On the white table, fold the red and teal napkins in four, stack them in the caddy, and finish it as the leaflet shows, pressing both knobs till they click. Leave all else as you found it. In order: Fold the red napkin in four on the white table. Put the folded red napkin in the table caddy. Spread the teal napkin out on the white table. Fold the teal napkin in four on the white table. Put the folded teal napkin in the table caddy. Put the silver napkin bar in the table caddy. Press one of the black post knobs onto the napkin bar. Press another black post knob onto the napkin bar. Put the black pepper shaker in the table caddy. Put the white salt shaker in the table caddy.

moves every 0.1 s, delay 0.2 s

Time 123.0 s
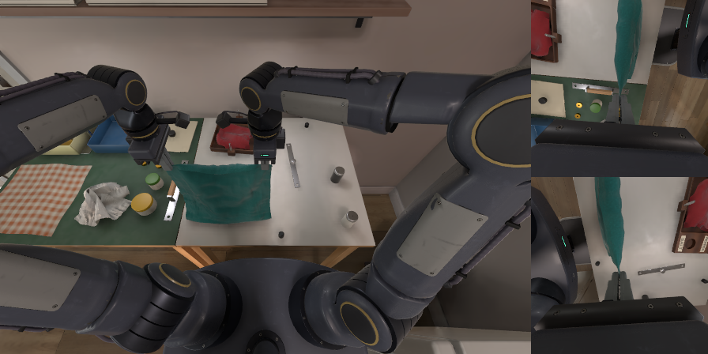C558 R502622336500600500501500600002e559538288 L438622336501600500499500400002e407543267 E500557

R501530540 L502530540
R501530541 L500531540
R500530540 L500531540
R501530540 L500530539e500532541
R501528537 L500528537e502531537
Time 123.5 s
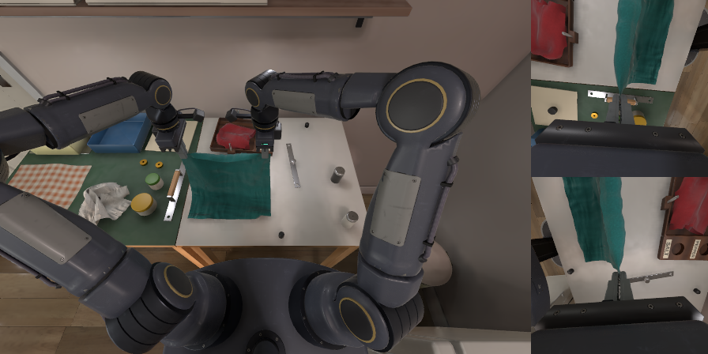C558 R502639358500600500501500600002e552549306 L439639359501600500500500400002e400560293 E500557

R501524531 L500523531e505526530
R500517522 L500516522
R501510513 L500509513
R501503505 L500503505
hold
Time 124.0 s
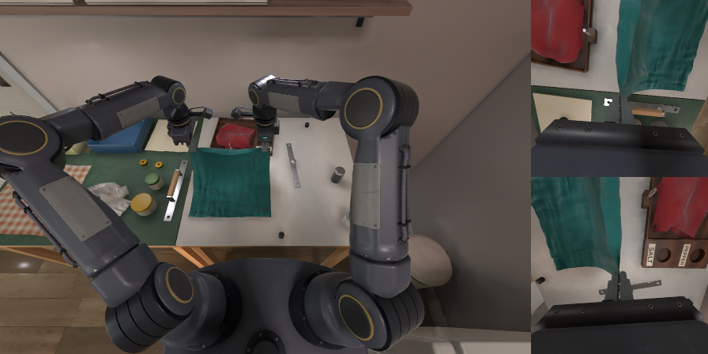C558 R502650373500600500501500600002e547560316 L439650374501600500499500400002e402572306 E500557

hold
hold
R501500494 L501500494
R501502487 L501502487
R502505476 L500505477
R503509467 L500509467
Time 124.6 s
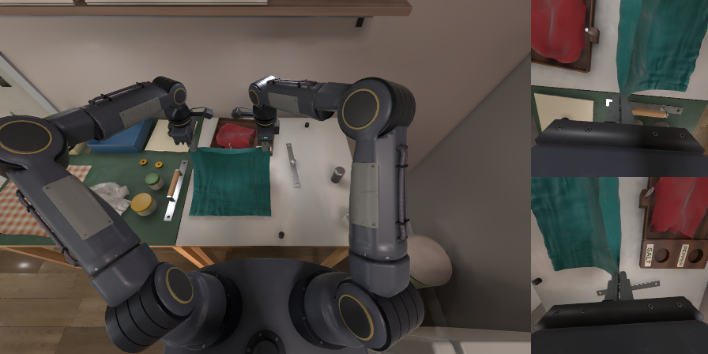C558 R502651372500600500501500600002e547560315 L438651373501600500499500400002e402571305 E500557

R503512459 L500512459
R503515455 L500514455e489490478
R503518453 L500518454e490492479
R502520454 L500521455e493493482
R501522457 L500522457e495494485
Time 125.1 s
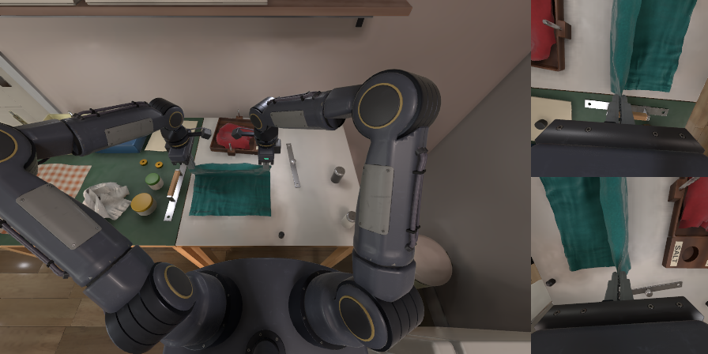C558 R503658353500600501501499600002e550552309 L438658354501600500499501400002e396565294 E500557

R501522462 L500522461e496497490
R501521469 L501520468e497500495
R501518476 L501517476
R501518479 L501518480
R500518482 L501518482
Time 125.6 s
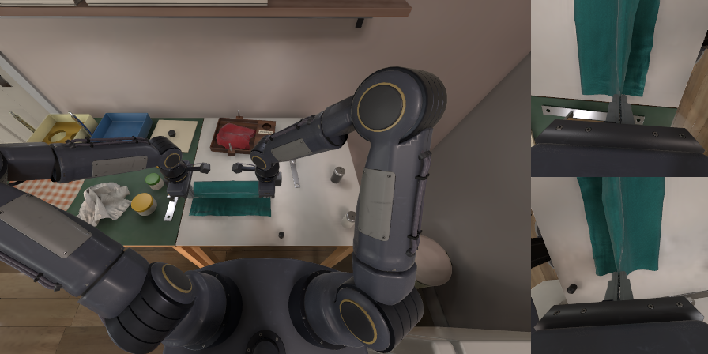C558 R503671332500600500501500600002e545550307 L438671333501600500499500400002e394563289 E500557

R501515486 L501514486
R501510490500500500522 L500510490500500501522
R501505494 L501505495
hold
L501499499
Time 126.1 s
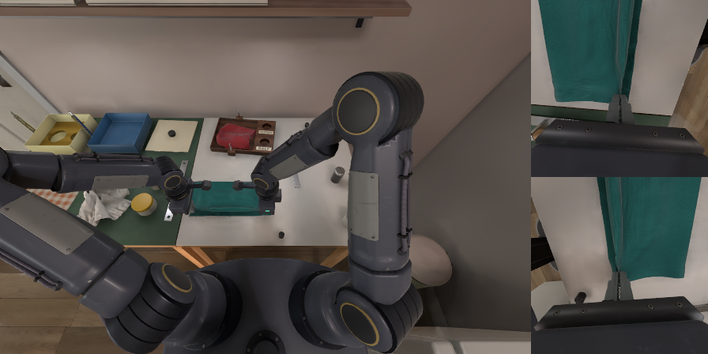C558 R503678326500600500501500600009e540552307 L438678326500600500499500400008e394565290 E500557

hold
hold
hold
hold
R501493499 L500493499
R502485498500500501520 L499487498
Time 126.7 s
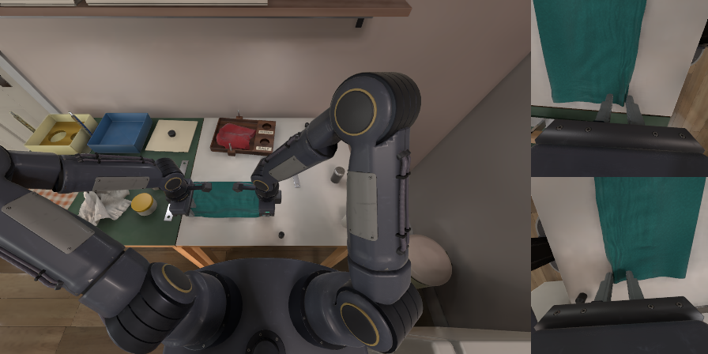C558 R503678326500600500501500600024e540552307 L438678326500600500499500400024e394565290 E500557

R503477496 L501483497500498500500
R504472496500500500500 L503482498500495500534
R503476499 L507485501500490500500
R503485503500501500500 L511490503500486500500
R507491516501505502500 L513493505500484500500
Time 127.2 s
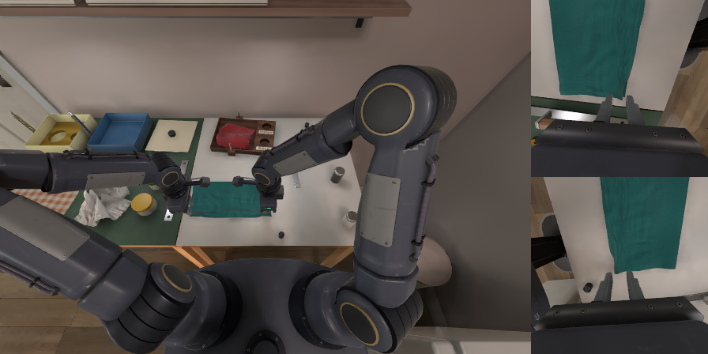C558 R504666325500600501501499600040e547546302 L438670326500600500507500400024e396559286 E500557

R512494529503509504500 L514495505500482500500e505501509
R517498540504513505500 L515497505500482500500
R520501548504516505500 L515497506500482500500
R521502550504517506500 L514497506500482500500
R522502552505517506500 L514497505500481500500
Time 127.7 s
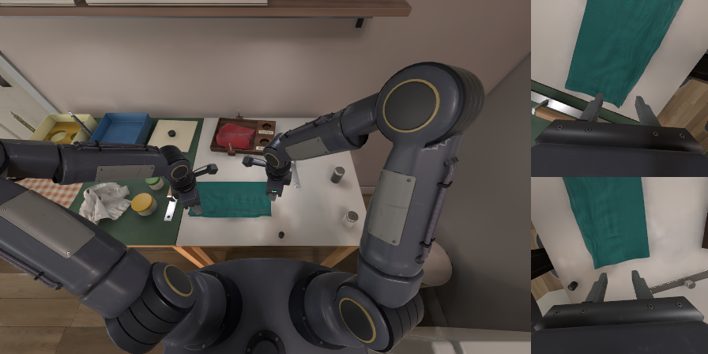C558 R512664345493600507523495597044e554547304 L446667330500600500542500409058e400559291 E500557

R522501552505517506500 L514498505500481500500
R521501549505517506500 L513498505500482500500
R521501550506518506500 L513498505500482500500
R520501549506518506500 L513497505500482500500
R520501549505517506500 L513497504500482500500
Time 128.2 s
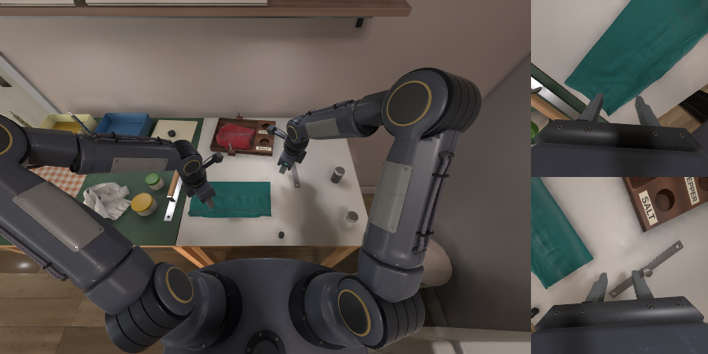C558 R523665370486597518551491585044e561554310 L453667332500600500569500427058e405558296 E500557

R521501550505517506500 L514498505500481500500e507502509
R521501550505517506500 L514498505500482500500
R521501550505517506500 L514498505500482500500
R521501549505518506500 L513497505501482500500
R522501549505518506500 L514497506501482500500
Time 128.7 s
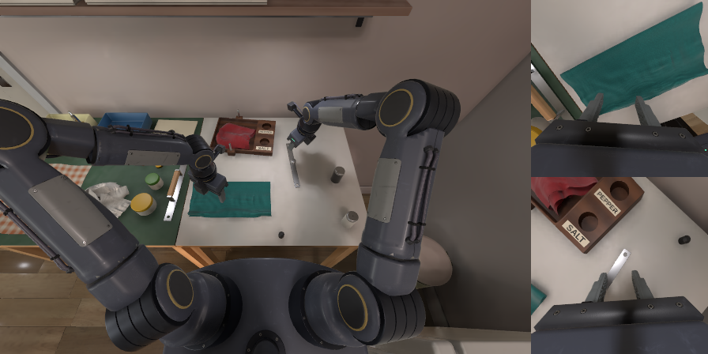C558 R534666398484594531577492563044e565565319 L460665335500600500589500455058e410558300 E500557

R522501551506517506500 L514497505500481500500
R523501552506517506500 L514498505500481500500
R521500548505516505500 L513498505500483500500
R518500542504514505500 L512498504500486499500
R512500530503509504500 L509498503500490499500
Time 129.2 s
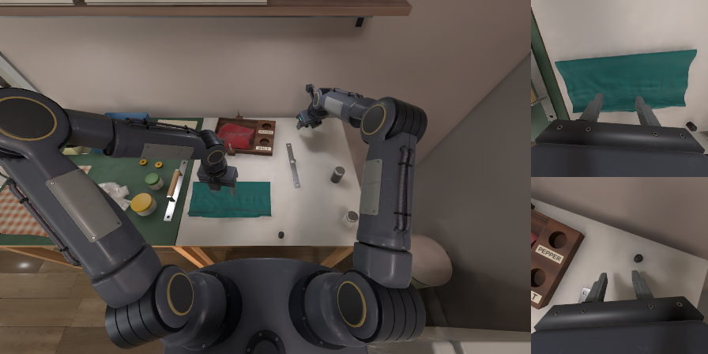C558 R547667425486589544594497535044e564582328 L467664338500600500599500488058e417557304 E500557

R508500518502506502500 L506498502500493500500
R504499507
R501498502501501500500
hold
hold
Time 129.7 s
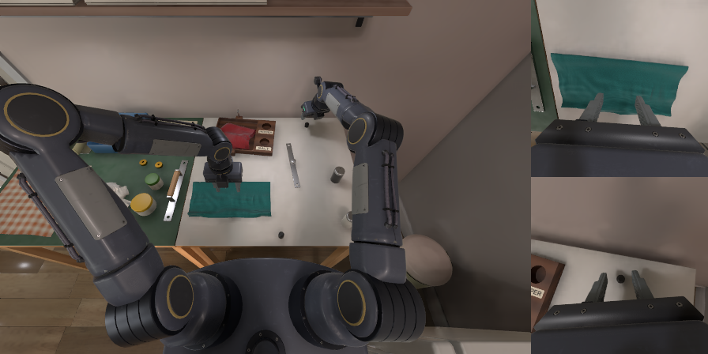C558 R551667434487587548597500525044e563591331 L470664340500600500600500499058e419557305 E500557

hold
hold
R499499498
hold
R499499499
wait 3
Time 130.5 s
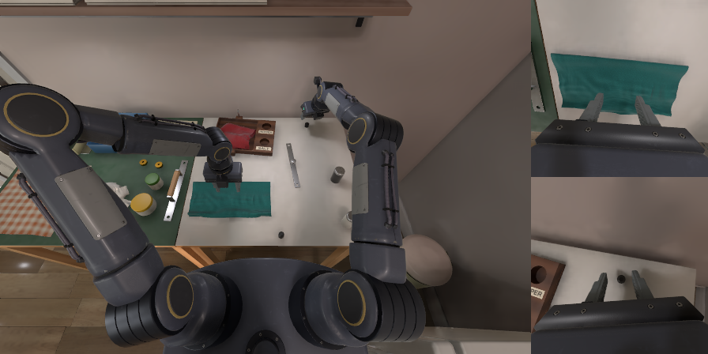C558 R550667434487587548597500525044e563591331 L470664340500600500600500499058e419557305 E500557

L500505499502499500500e499504504
L500512499504499500500
L499521498507499500500
L499527498509500500500
L500525497508500500500
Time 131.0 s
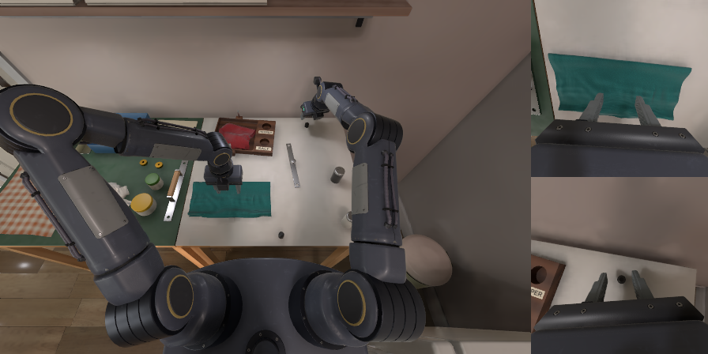C558 R550667434487587548597500525044e563591331 L470669340500600506600500500058e420558307 E500557

L500517498505500500500
L500512499
L500509499501500500500
L500508499
L500506499
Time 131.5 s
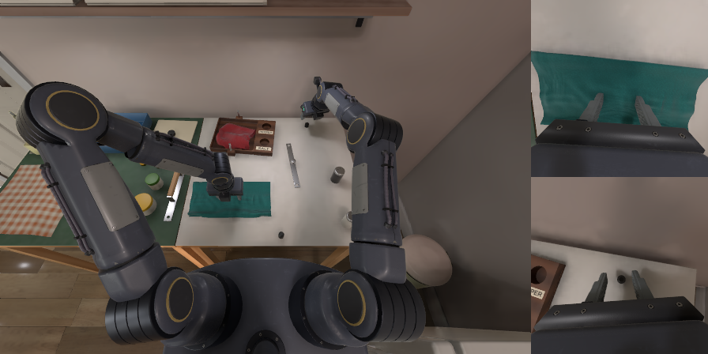C558 R550667434487587548597500525044e563591331 L470679339500599514600500500058e424560312 E500557

L500504499
L500505499500499500490
L500505499500499500490
L500505499500500500490
hold
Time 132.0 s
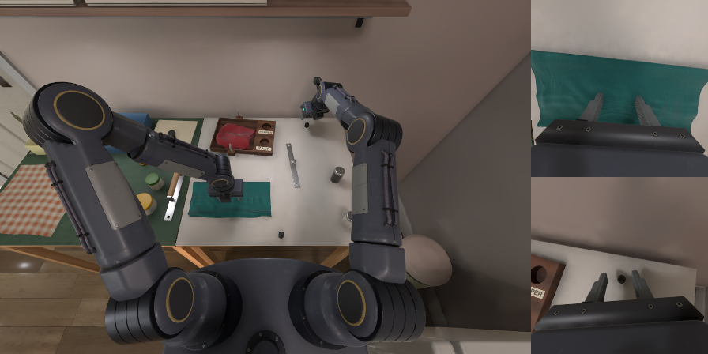C558 R550667435487587548597500525044e563592332 L470680339500599515600500500058e425561313 E500557

L499505499500500500490
L499505499500500500490
L499505499500500500490
L499505499500500500490
L499505499500500500490
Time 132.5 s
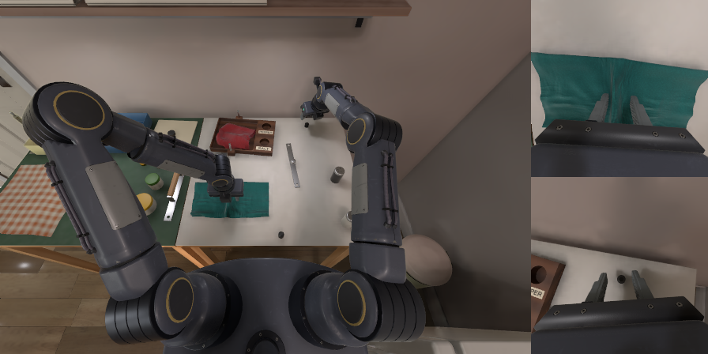C558 R550667435487587548597500525044e563592332 L470680339500599515600500500032e425561313 E500557

L499505499500500500490
L499505499499500500490
L499505499499500500490
L499505499500499500493
L499505498500499500495
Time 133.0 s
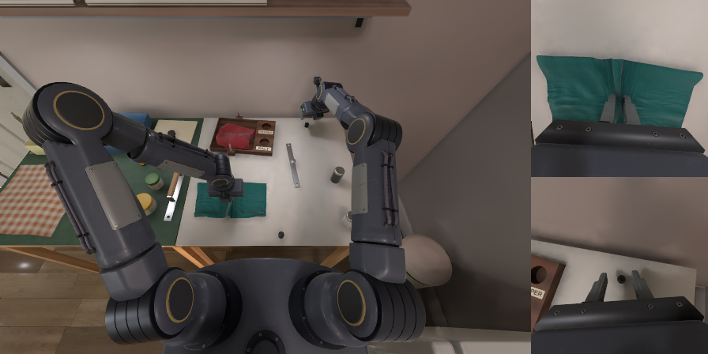C558 R550667435487587548597500525044e563592332 L470680340500599514600500500011e425561313 E500557

L499505498500500500500
hold
hold
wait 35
L500498498
L500489498
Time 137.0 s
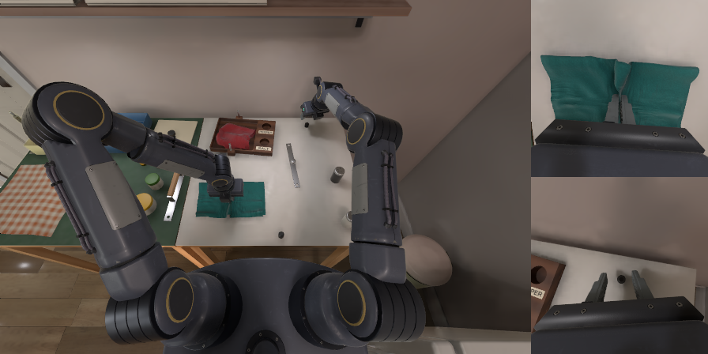C558 R550667434487587548597500525044e563591332 L470680339500599515600500500004e425561312 E500557

L500473500e490488484
L501459501e487482476
L504455507
L509457516500501500500
L514467526
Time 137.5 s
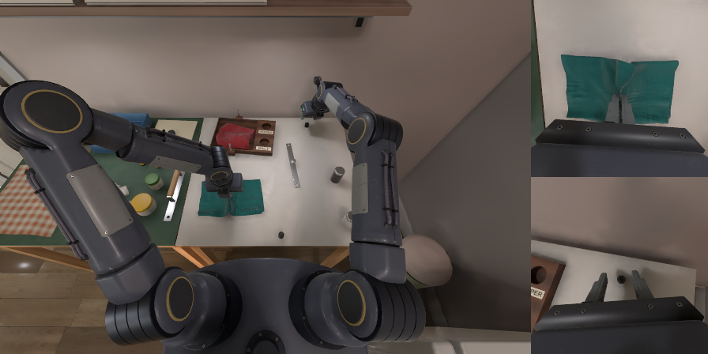C558 R550667434487587548597500525044e563591332 L471665341500599515600500500003e421553303 E500557

L517480531500501499500
L520487536500502499500
L520491537
L520493536500502500500e512519524
L519493536500502499500
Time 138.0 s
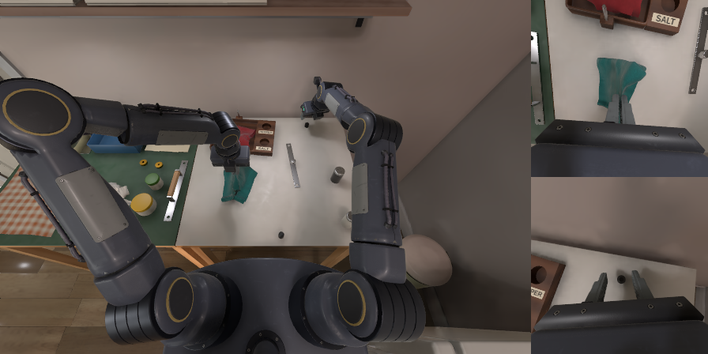C558 R550667434487587548597500525044e563591331 L479654356501599514600499498003e425556308 E500557

L519492537501502499500
L520492537501502500500
L520493537501502500500
L520493537501502499500
L519492536
